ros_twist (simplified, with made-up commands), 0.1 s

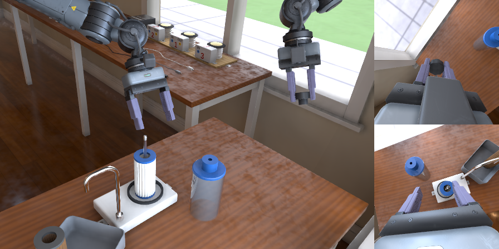R 359 -12 1046, 44 33 -84, 61 -79 0, 76. L 309 344 1117, 50 17 -85, -24 -91 -33, 34. Base. Camera 1053 73 1470, -85 -1 -53, -5 100 6

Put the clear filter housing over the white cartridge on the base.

right_twist: {linear: {x: 0.031, y: 0.209, z: 0.003}, angular: {x: -0.02, y: 0.03, z: 0.34}}
right_gripper: {position: 0.076}
left_twist: {linear: {x: 0.000, y: 0.000, z: 0.000}, angular: {x: 0.00, y: 0.00, z: 0.00}}
left_gripper: {position: 0.001}
cmd_vel: {linear: {x: 0.000, y: 0.000}, angular: {z: 0.00}}
